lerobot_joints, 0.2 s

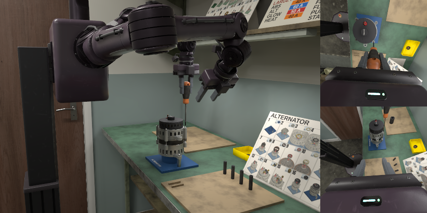R joints 126 83 -119 107 -71 46 35, 427 -276 366, 1 71 -71, 100 -1 0, 50. L joints 123 8 -117 84 -72 35 77, 512 16 354, 0 0 -100, 100 5 0, 31. Torso joints 890. Base. Camera -93 -1052 494, 40 90 -17, 91 -41 0
{"right_j1.pos": 125.6, "right_j2.pos": 82.5, "right_j3.pos": -118.5, "right_j4.pos": 106.8, "right_j5.pos": -71.3, "right_j6.pos": 46.0, "right_j7.pos": 34.5, "right_grip.pos": 45, "left_j1.pos": 123.4, "left_j2.pos": 7.8, "left_j3.pos": -117.1, "left_j4.pos": 84.3, "left_j5.pos": -71.6, "left_j6.pos": 34.6, "left_j7.pos": 77.1, "left_grip.pos": 29, "t1.pos": 890.0, "forward.pos": 0.0, "left.pos": 0.0, "turn_left.pos": 0.0}

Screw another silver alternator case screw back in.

{"right_j1.pos": 125.6, "right_j2.pos": 82.6, "right_j3.pos": -118.6, "right_j4.pos": 106.9, "right_j5.pos": -71.3, "right_j6.pos": 45.9, "right_j7.pos": 34.5, "right_grip.pos": 45, "left_j1.pos": 123.5, "left_j2.pos": 7.8, "left_j3.pos": -117.1, "left_j4.pos": 84.5, "left_j5.pos": -71.5, "left_j6.pos": 34.5, "left_j7.pos": 103.4, "left_grip.pos": 21, "t1.pos": 890.2, "forward.pos": -0.1, "left.pos": -0.2, "turn_left.pos": 0.0}
